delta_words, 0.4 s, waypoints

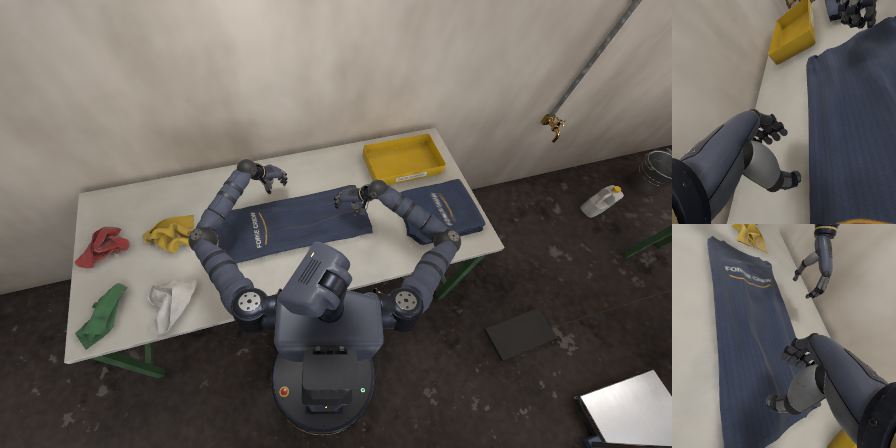R 103 1240 786, 0 100 0, -90 0 43, 59, tips 15 10 125, 21 84 125, 4 84 126, -13 85 122, -27 87 109. L -201 1240 893, 0 100 0, -73 0 -68, 59, tips 14 -10 124, 21 -84 125, 4 -84 125, -13 -84 121, -28 -87 109. Base. Camera 2170, 4 87 50, 100 -5 0

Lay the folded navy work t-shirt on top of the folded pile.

R left 115 down 33 near 60 ccw 28 open 1t500500500i500500500m500500500r500500500l500499500 L right 27 down 34 near 10 cw 17 open 1t500500500i500500500m500501500r500500500l500500500 B500500500
